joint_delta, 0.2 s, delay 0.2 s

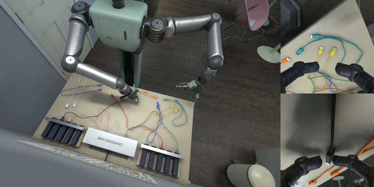R joints 81 -7 -111 88 -50 7 -31, 315 195 12, -30 29 -91, -79 -61 6, 15, tips 0 -17 129, 23 100 131, 0 16 130, -23 103 129. L joints 79 121 -90 118 -68 9 -41, 259 566 136, 20 -15 -97, 62 78 1, 24, tips 0 22 129, 23 -102 129, 0 -20 130, -23 -101 131. Torso joints 769. Base. Camera 768 305 966, -46 -8 -89, -26 96 5

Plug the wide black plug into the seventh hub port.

R501495501490499506497501t500500500i500504496m500500500r500500500 Lt500500500i500500500m500500500r500498498 B500500500
